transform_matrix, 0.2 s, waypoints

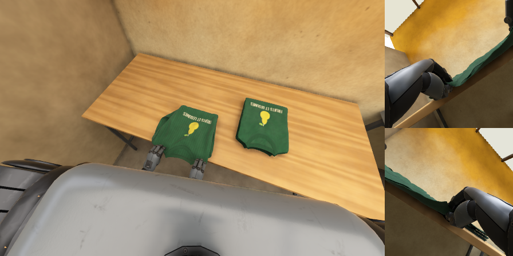R 283 1 9, 82 -18 -54, 52 -12 84, 0, tips 16 48 119, 25 58 124, 6 58 125, -13 53 121. L 325 219 5, 83 -18 -53, -52 12 -85, 0, tips 16 -47 120, 25 -59 124, 6 -58 124, -13 -53 121. Base. Head 9 62. Camera 114 10 732, 46 7 -88, 16 -99 0
right matrix: 0.214 0.525 0.824 0.283 0.977 -0.120 -0.177 0.001 0.005 0.843 -0.538 0.009; gripper: 0.000; thumb: 0.016 0.048 0.119; index: 0.025 0.058 0.124; middle: 0.006 0.058 0.125; ring: -0.013 0.053 0.121
left matrix: -0.214 -0.516 0.830 0.325 -0.977 0.118 -0.178 0.219 -0.006 -0.849 -0.529 0.005; gripper: 0.000; thumb: 0.016 -0.047 0.120; index: 0.025 -0.059 0.124; middle: 0.006 -0.058 0.124; ring: -0.013 -0.053 0.121
base: 0.000 0.000 0.000
head: 0.156 1.083

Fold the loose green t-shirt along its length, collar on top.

right matrix: 0.193 0.528 0.827 0.282 0.981 -0.112 -0.157 0.001 0.009 0.842 -0.540 0.013; thumb: 0.022 0.074 0.104; index: 0.023 0.037 0.114; middle: 0.006 0.045 0.119; ring: -0.013 0.054 0.121
left matrix: -0.193 -0.526 0.828 0.324 -0.981 0.109 -0.159 0.219 -0.007 -0.843 -0.537 0.011; thumb: 0.022 -0.074 0.104; index: 0.023 -0.036 0.114; middle: 0.006 -0.048 0.119
